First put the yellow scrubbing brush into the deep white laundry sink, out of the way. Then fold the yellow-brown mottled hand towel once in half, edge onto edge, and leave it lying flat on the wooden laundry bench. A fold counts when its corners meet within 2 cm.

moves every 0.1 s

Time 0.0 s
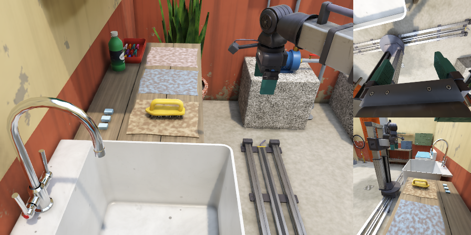C536 R564613452500600500506500600094e577564431

hold
B500495500
B500482500
B500466500
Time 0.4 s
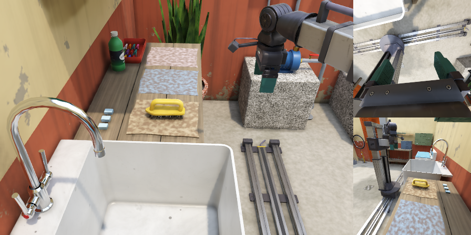C536 R564613456500600500506500600094e577564433

B501455501
B501454501
B500463500
B500480500
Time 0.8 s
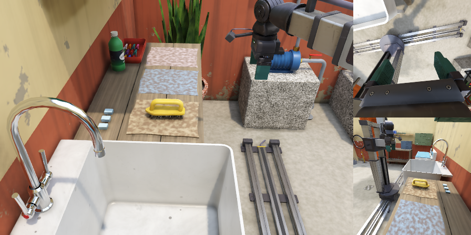C536 R565613475500600499506501600094e578564451

hold
hold
hold
hold
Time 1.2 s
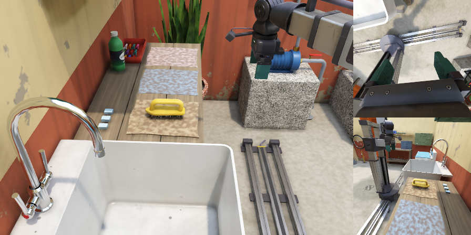C536 R565613474500600500506500600094e578564453

hold
hold
hold
hold
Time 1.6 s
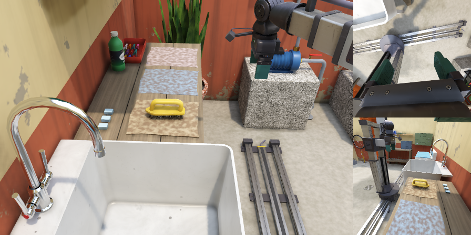C536 R565613474500600500506500600094e578564453

hold
hold
R492500505500500504500
R483499512501500509493
R472498520501501514500
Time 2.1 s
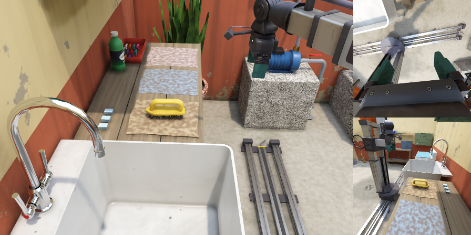C536 R562613476495600500506500600094e577564455

R465496524501501518488
R460493527502501521500
R459490528502500522484
R458487529502500522500
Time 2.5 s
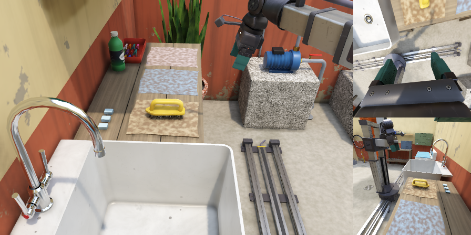C536 R547611486469595502507500600078e574564463

R459485529502501522495
R460483528502501522500
R460481528502501522495
R459478528502501522500
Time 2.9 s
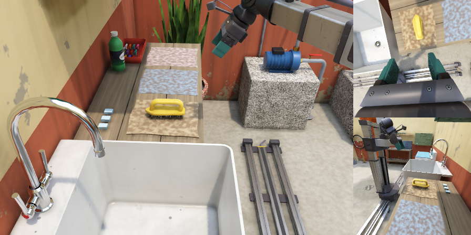C536 R531604498443582505508500600068e571564473

R461477527502501521500
R467479523501500518500
R476483517501500514500
R487489509
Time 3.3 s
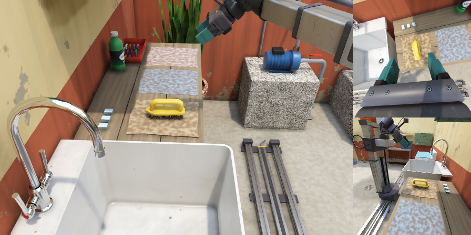C536 R518597507426567506509500600068e566564482

R495495503501500504497
hold
hold
hold
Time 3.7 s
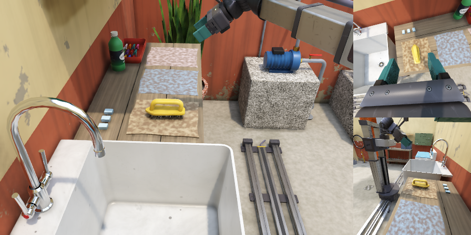C536 R517596508423564507509500600068e566564482

hold
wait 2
R500501500
R500504500e500503500
R500508500e500508500
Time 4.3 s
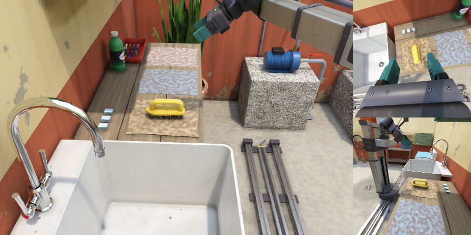C536 R517596508423564507509500600065e566565482

R500513500e500513500
R500517500e500517500
R500522500e500521500
R500526500e499524500
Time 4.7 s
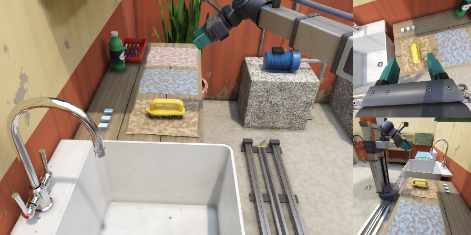C536 R517604508423564507509500600065e566571482

R500529500e498525500
R500531500e498524500
R500530500e498524500
R500529500e499524500
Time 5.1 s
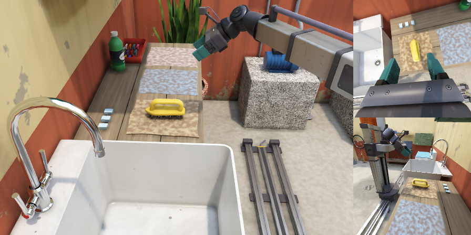C536 R517614508425565507509500600065e565581482

R500528500e500524500
R500529500500500502500e499524500
R500529500e500524500
R500529500e500524500
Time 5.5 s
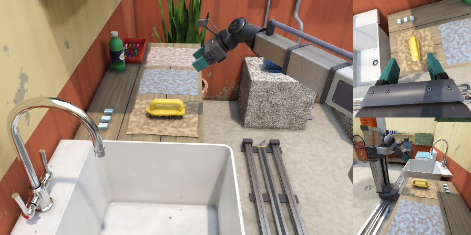C536 R517624508425566507509500600065e565591482

R500528500e500524500
R500528500e500524500
R500528500e500524500
R500529500e500524500
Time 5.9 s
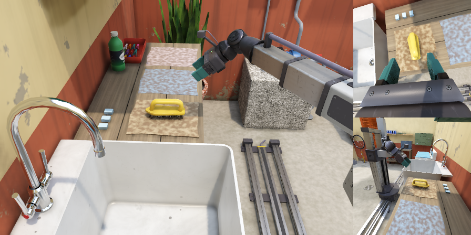C536 R517634508425566507509500600065e565601482

R500529500e500524500
R500528500e500524500
R500528500e500524500
R500528500e500524500
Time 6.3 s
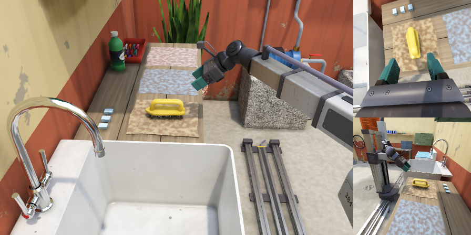C536 R517644508425566507509500600065e565611482

R500529500e500524500
R500529500e500524500
R500529500e500524500
R500528500e500524500
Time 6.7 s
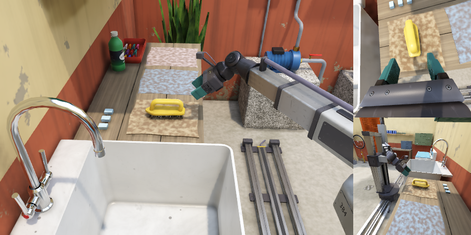C536 R517654508425566507509500600065e565621482

R500528500e500524500
R500529500e500524500
R501528500e500524500
R500526500e501524500
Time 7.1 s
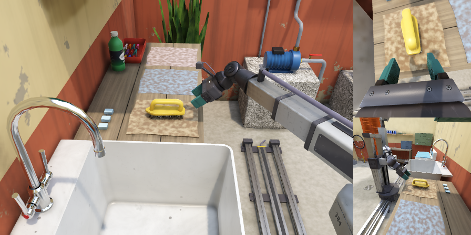C536 R517664508425566507509500600065e565631482

R500523500e502524500
R500519500e502522500
R500514500e501515500
R500508500e500508500
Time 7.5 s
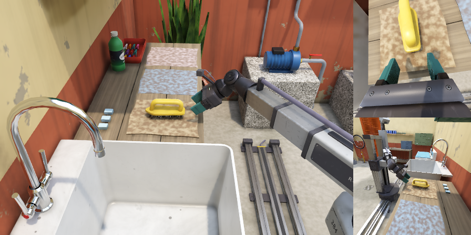C536 R517671508424564507509500600065e566640482

hold
hold
hold
hold
R495500501
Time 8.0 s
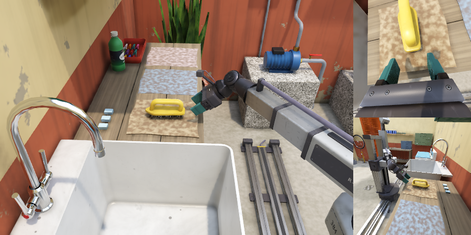C536 R517672508424564507509500600065e566640482

R489500502500499500494
R481500504
R477500505500498500489
R474499504500498500500
